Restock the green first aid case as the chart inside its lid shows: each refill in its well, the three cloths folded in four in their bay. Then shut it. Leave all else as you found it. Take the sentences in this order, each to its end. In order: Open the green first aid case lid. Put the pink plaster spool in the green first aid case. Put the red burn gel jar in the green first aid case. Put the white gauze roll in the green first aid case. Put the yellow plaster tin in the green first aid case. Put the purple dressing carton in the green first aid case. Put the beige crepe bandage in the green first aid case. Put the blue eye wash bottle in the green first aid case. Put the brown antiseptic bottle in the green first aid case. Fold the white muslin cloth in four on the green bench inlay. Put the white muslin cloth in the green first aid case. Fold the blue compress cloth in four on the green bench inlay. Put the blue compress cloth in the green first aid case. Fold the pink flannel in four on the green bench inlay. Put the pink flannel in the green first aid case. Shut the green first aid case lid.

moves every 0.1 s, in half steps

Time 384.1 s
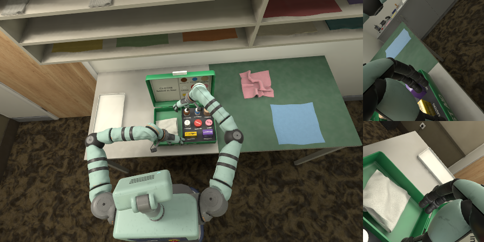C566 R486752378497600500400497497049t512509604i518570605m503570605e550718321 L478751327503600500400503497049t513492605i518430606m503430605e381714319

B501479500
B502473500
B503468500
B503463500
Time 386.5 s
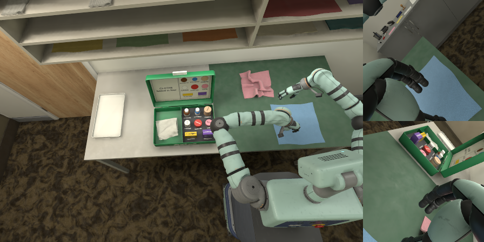C566 R641752394497600500400497497049t512509604i518570605m503570605e701718336 L633751342503600500400503498049t513492605i518430606m503430605e532714335

B504451500
B503455500
B503460500
B503466500
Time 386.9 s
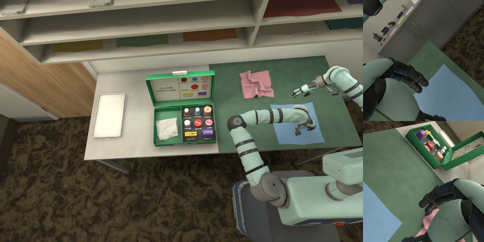C566 R660752396497600500400497497049t512509604i518570605m503570605e721718338 L652752344503600500400503497049t513492605i518430606m503430605e553714337

B502471499
B501476499
B501482500
B501489500
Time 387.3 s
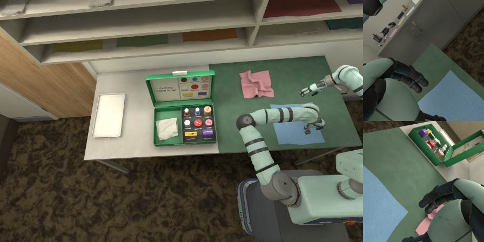C566 R670752396497600500400497497049t512509604i518570605m503570605e732718339 L662751345503600500400503498049t513492605i518430606m503430605e564714338

B501495500
hold
hold
hold
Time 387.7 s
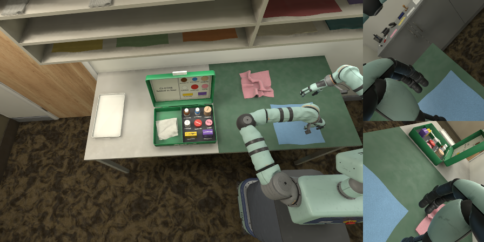C566 R670752397497600500400497497049t512509604i518570605m503570605e734718339 L662752345503600500400503498049t513492605i518430606m503430605e565714338

hold
hold
hold
hold
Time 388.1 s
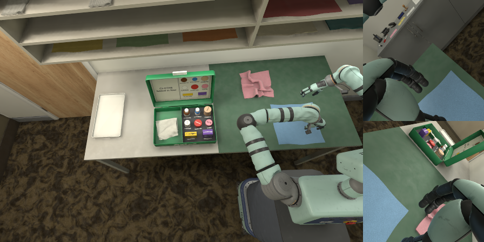C566 R671752397497600500400497497049t512509604i518570605m503570605e734718339 L662752345503600500400503498049t513492605i518430606m503430605e565714339

R497514497 L505516496
R496536498 L510536494
R496554501 L516554494
R494566502 L520568493500498500500
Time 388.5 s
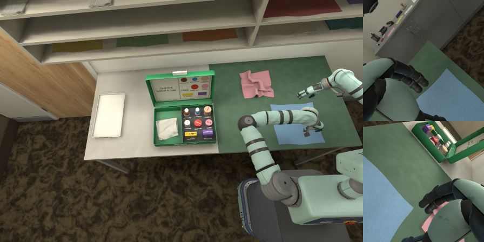C566 R670762397497600500400497497049t512509604i518570605m503570605e733722339 L665761344503600500400503497049t513492605i518430606m503430605e567720339

R496570501500498500500 L519570492
R494564500502498499500 L516566491
R496558498 L512560492
R496554498 L509554495
